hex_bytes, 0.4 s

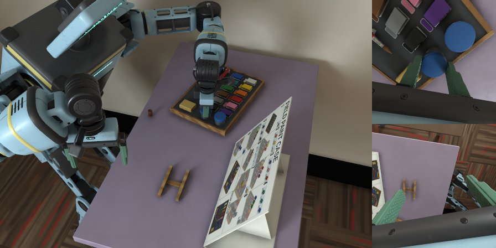R -215 736 601, -1 100 0, -100 -1 -7, 110. L 65 998 1056, 1 99 17, -4 17 -99, 43. Base. Camera 1060, -1 71 70, 100 1 0

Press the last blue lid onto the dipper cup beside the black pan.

80080080080080080000080B7D88267E37F3987B3B800800800
